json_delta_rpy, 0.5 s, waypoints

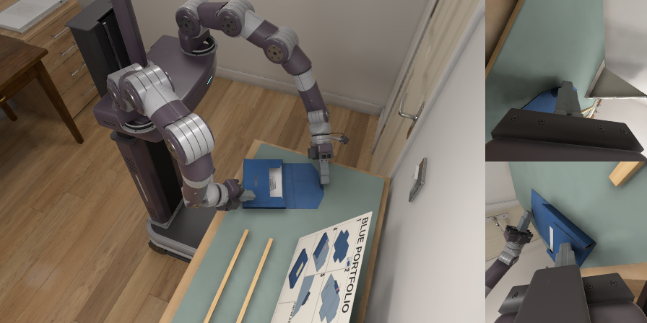R 395 -181 54, 51 61 -61, -40 -47 -79, 0. L 605 -20 34, 37 -70 -61, 28 -54 79, 0. Base. Camera 624 -751 1012, -25 57 -79, 93 38 -2

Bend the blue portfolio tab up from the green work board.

{"right": {"position": {"x": 0.5, "y": -0.6, "z": -1.8}, "rotation": {"roll": -0.2, "pitch": 0.0, "yaw": -0.1}}, "left": {"position": {"x": 6.5, "y": 2.6, "z": 1.9}, "rotation": {"roll": 0.0, "pitch": 0.2, "yaw": -0.2}}, "base": {"forward": 0.0, "left": -0.1, "turn_left": 0.0}}
